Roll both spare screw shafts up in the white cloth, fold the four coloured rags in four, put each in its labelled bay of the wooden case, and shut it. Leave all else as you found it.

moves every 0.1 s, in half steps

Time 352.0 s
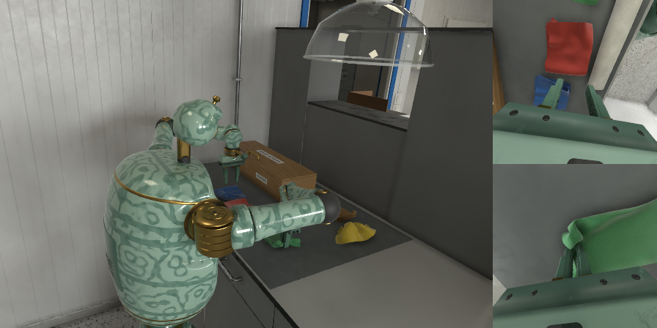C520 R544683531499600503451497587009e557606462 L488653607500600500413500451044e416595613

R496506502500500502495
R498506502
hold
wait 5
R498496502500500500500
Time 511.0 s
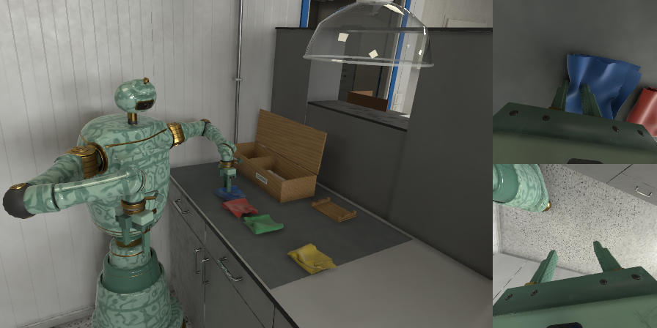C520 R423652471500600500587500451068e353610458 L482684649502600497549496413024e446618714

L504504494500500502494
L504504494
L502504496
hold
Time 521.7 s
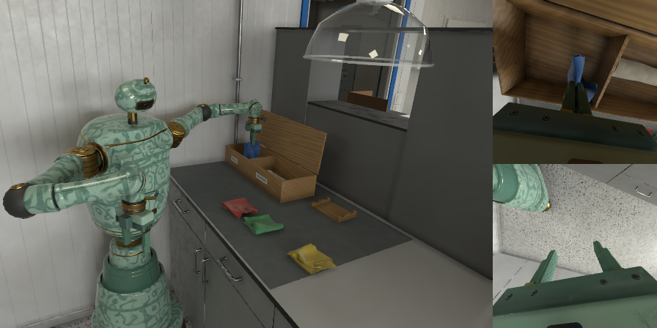C520 R423652471500600500587500451068e353609458 L514646731500600500549500413003e443597714

L504522492
L510518480
L514514474
L510514482
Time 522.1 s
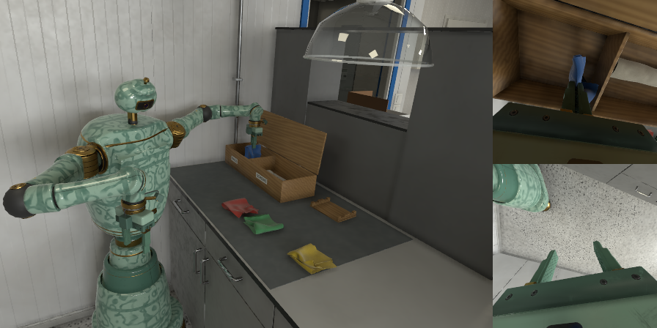C520 R423652471500600500587500451068e353609458 L515649728500600500549500413003e445599714

L502518496
L496520508502502500500
L490522516
L488522520502500502500
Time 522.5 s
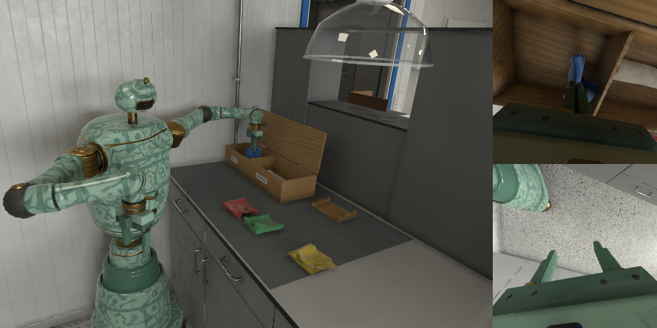C520 R423652471500600500587500451068e353609458 L515654728500600501548501412003e444599714

L488522520
L488520520504500502500
L486520522
L486520522504500502500
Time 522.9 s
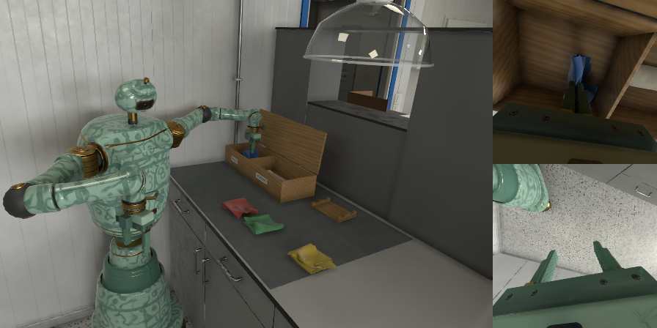C520 R423652471500600500587500451068e353609458 L513659733498600503548503413003e443600714

L486520522506500502500e496510504
L488522522506500502500
L488522520506500502500
L488522520504500504500
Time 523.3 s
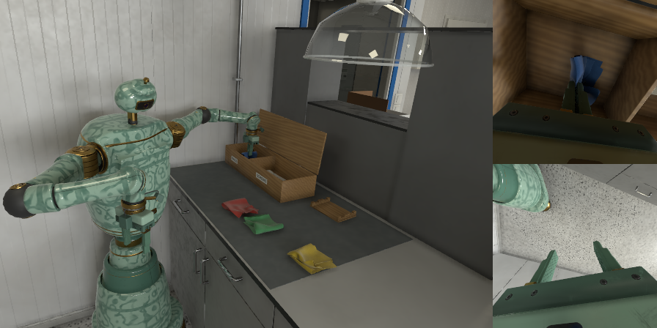C520 R423652471500600500587500451068e353609458 L510664737497600507548507413003e442601715

L486520522504500504500
L486520522506500502500
L488520522506500502500
L488520522504500502500
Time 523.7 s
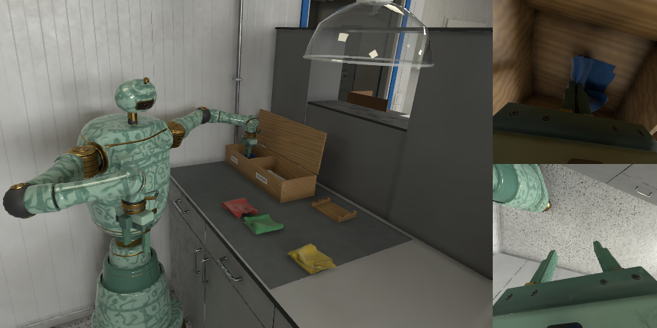C520 R423652471500600500587500451068e353609458 L508669742495599510548512413003e442602715

L486520522504500502500
L486518522506500502500
L486518522506500502500
L486518524504500502500
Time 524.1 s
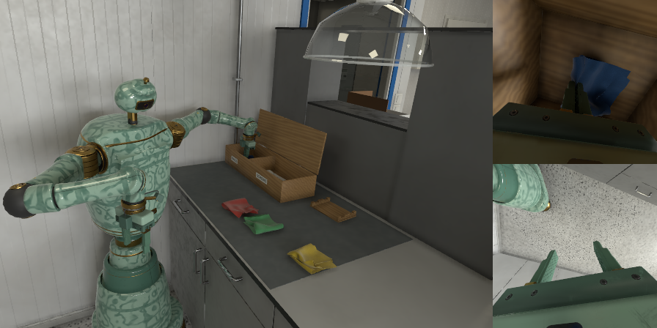C520 R423652471500600500587500451068e353609458 L505673747493599514548515414003e442602715

L486516524504500502500
L486514524504500502500
L486514524504500502500
L486512522504500502500
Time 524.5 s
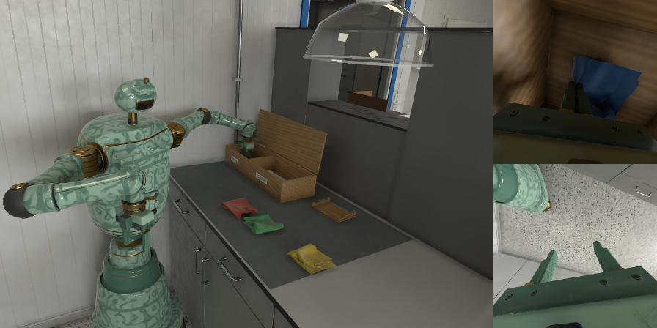C520 R423652471500600500587500451068e353609458 L502677752491598516548519414003e443603715

L488508520504500502500
L490506516
L494504510
hold
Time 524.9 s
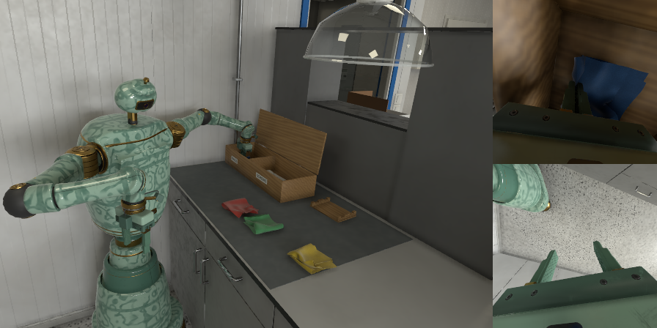C520 R423652471500600500587500451068e353609458 L500678755490598518548520414003e443603715

hold
hold
L500498500502500502512
L500496500502500502527
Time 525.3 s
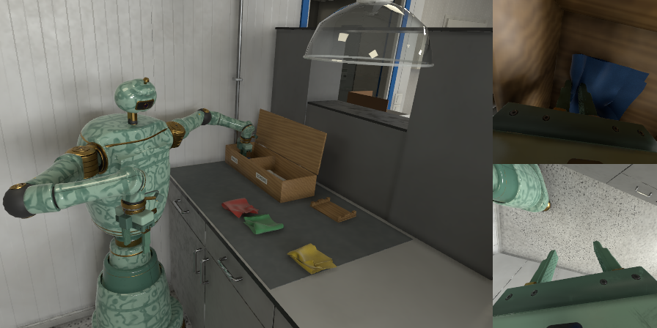C520 R423652471500600500587500451068e353609458 L500678755490598519547521415028e443603715

hold
hold
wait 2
L500488500498498500500
L500478500498498500503
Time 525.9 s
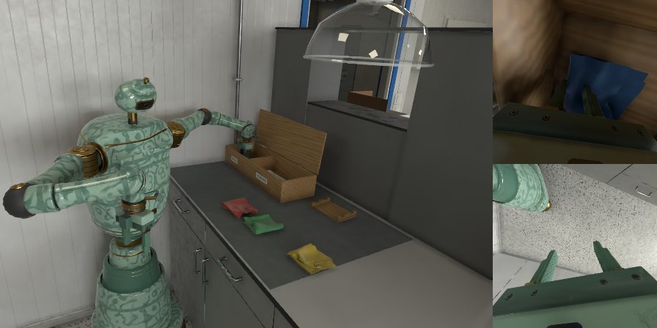C520 R423652471500600500587500451068e353609458 L500677755490598518548521415030e443603715

L498468500498500498500
L500462498498500498504
L500456496496500498500
L502452496496500498500
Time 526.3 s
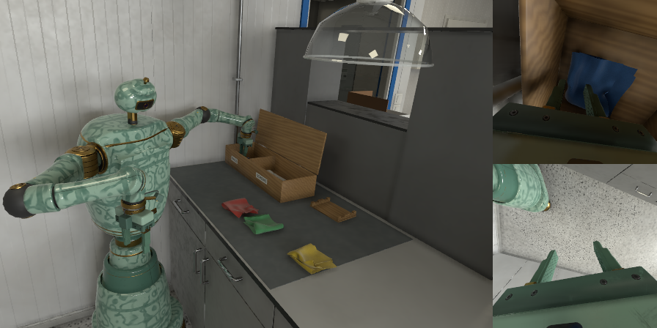C520 R423652471500600500587500451068e353609458 L500669755491598516548519414035e441600715

L502450496496500498500e492488500
L502450492496500498504e494494502
L502452492496500498500e494490500
L502452492496500498500
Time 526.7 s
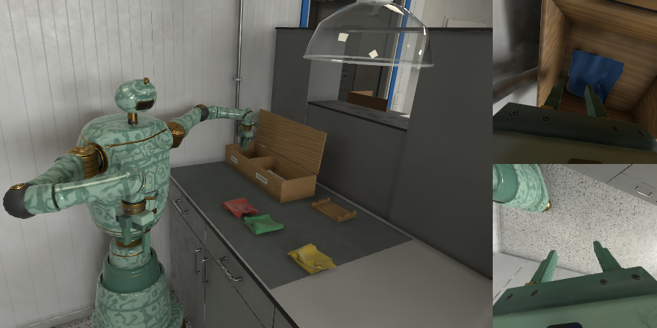C520 R423652471500600500587500451068e353610458 L501660754492599514548516414039e440598715

L502452488496500498500
L504454486494500498503
L504456484492500496500
L504456480492500496500
